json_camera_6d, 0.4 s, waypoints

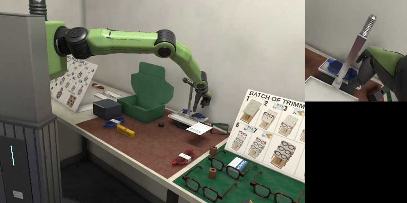R 252 35 1364, -17 87 46, 67 -24 70, 43, tips 15 7 124, 15 86 125, 6 44 74, -10 40 66. Base. Camera 578, 7 -94 -34
{"arm": {"position": [0.252, 0.035, 1.364], "rotation": [-0.720, -0.428, 0.547, 0.674, -0.242, 0.698], "gripper": 0.043, "thumb": [0.015, 0.007, 0.124], "index": [0.015, 0.086, 0.125], "middle": [0.006, 0.044, 0.074], "ring": [-0.010, 0.040, 0.066]}, "base": [0.000, 0.000, 0.000]}

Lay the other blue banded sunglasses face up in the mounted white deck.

{"arm": {"position": [0.257, -0.036, 1.338], "rotation": [-0.718, -0.424, 0.552, 0.677, -0.242, 0.695], "gripper": 0.042, "thumb": [0.015, 0.007, 0.124], "index": [0.015, 0.086, 0.125], "middle": [0.006, 0.043, 0.074], "ring": [-0.010, 0.040, 0.065]}, "base": [0.000, 0.000, 0.000]}
